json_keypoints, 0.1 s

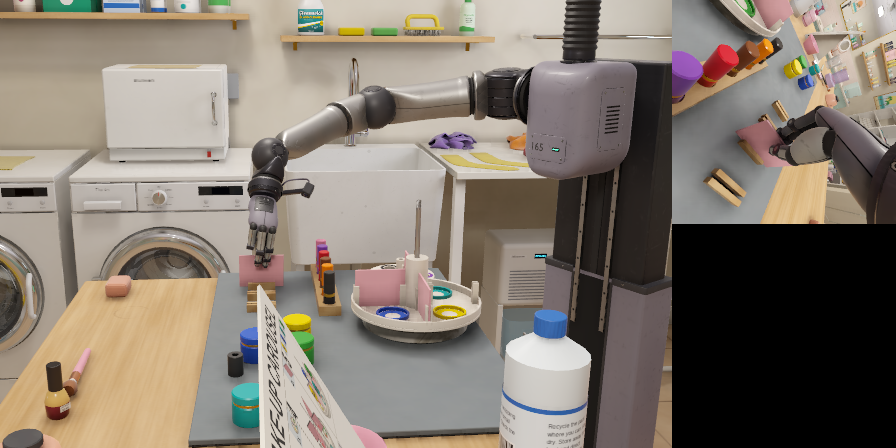R 646 -205 68, 15 -8 -98, 50 87 0, 0, tips 12 33 105, 20 45 106, 5 45 105, -8 34 52. Base. Camera 1294 948 486, -56 -79 -26, -82 58 1
{"arm": {"points": [627.2, -194.7, 185.8, 640.6, -213.5, 67.6, 650.6, -196.1, 67.7], "thumb": [12.3, 33.3, 104.6], "index": [19.9, 44.9, 105.7], "middle": [4.8, 45.0, 105.4], "ring": [-8.4, 33.9, 51.8]}, "base": [0.0, 0.0, 0.000]}

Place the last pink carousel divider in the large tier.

{"arm": {"points": [624.4, -193.6, 208.9, 637.7, -212.4, 90.7, 647.7, -195.0, 90.8], "thumb": [13.3, 41.5, 101.8], "index": [19.1, 42.1, 104.3], "middle": [4.7, 41.5, 103.3], "ring": [-8.4, 33.9, 50.8]}}
